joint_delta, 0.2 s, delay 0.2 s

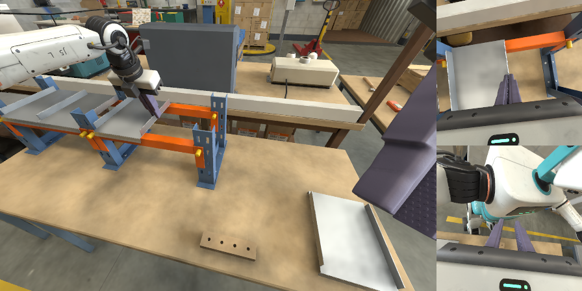R joints 124 66 -81 119 -16 93 -93, 192 -147 413, -43 56 -71, 36 83 44, 32. L joints 104 21 -101 60 -83 74 19, 672 145 211, 33 -10 -94, -33 -94 -2, 2. Torso joints 326. Base. Head -7 43. Camera 152 -10 521, 72 -9 -68, -12 -99 0

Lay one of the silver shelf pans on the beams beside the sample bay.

R477526497510454499465500 L503497497502496504508516 B500500500
